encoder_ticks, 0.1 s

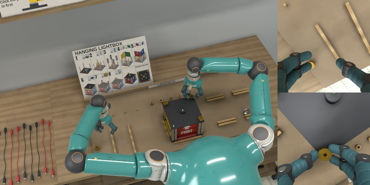R joints 126 53 -69 103 -74 98 -155, 468 -59 164, 1 0 -100, 57 82 1, 17, tips 0 -17 145, 12 17 146, -12 17 146. L joints 103 112 -68 117 -72 89 -94, 409 411 121, 0 0 -100, -58 -81 0, 44, tips 0 31 145, 12 -30 147, -12 -30 147. Torso joints 362. Base. Camera -558 350 1549, 63 -8 -77, -22 -97 -8
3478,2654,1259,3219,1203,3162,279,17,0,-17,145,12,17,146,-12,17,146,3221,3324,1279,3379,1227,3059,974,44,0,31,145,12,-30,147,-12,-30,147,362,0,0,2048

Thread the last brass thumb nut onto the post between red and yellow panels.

3478,2654,1258,3219,1203,3162,279,2,0,-13,144,12,13,145,-12,12,145,3167,3383,1245,3381,1217,2987,1101,44,0,31,145,12,-30,147,-12,-30,147,362,0,0,2048
